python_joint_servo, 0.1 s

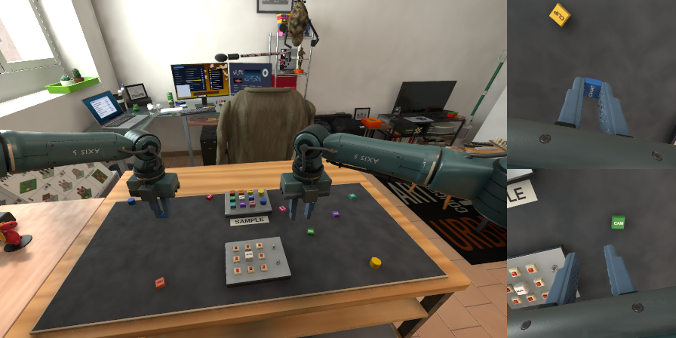R joints 91 25 -94 81 -88 87 47, 522 -107 102, -1 0 -100, 16 -99 0, 31. L joints 105 41 -120 82 -75 73 36, 534 270 84, -1 1 -100, 1 -100 -1, 18. Torso joints 366. Base. Camera 119 3 495, 84 3 -53, 3 -100 0
right.servo_j([1.590, 0.442, -1.635, 1.420, -1.539, 1.523, 0.816])
right.gripper.move(0.031)
left.servo_j([1.840, 0.716, -2.093, 1.428, -1.315, 1.278, 0.625])
left.gripper.move(0.018)
torso.move(0.366)
base.move(0.000, 0.000, 0.000)

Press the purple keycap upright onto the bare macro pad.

right.servo_j([1.585, 0.490, -1.645, 1.308, -1.538, 1.514, 0.660])
left.servo_j([1.841, 0.679, -2.068, 1.504, -1.327, 1.273, 0.574])
left.gripper.move(0.000)
